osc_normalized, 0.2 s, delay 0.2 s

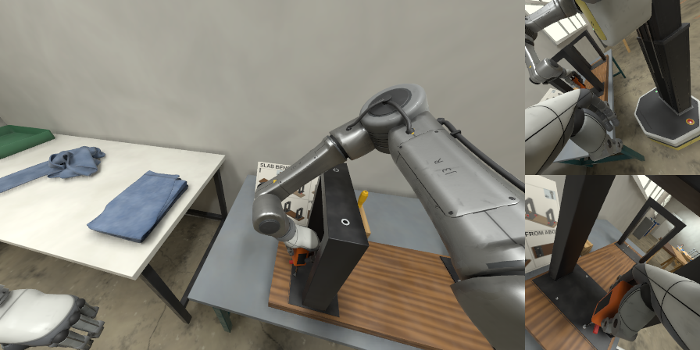R 435 -135 877, 2 0 -100, -6 -100 0, 36, tips 14 24 134, 25 75 135, 7 77 135, -12 67 130. L 228 362 950, 0 0 -100, -6 100 0, 22, tips 15 -32 134, 26 -70 135, 7 -69 135, -11 -44 71. Base. Head -2 37. Camera 139 -1 1421, 79 -3 -61, -4 -100 0

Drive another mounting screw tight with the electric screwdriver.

[0.001, -0.002, -0.009, 0.000, 0.000, 0.000, 0.60, 0.000, 0.000, 0.000, 0.000, 0.000, 0.000, 0.000, 0.000, 0.000, 0.000, 0.000, 0.000, 0.000, 0.000, 0.000, 0.000, 0.000, 0.000, 0.57, 0.000, 0.000, 0.000, 0.000, 0.000, 0.000, 0.000, 0.000, 0.000, 0.000, 0.000, 0.000, 0.000, 0.000, 0.000, 0.000, 0.000]
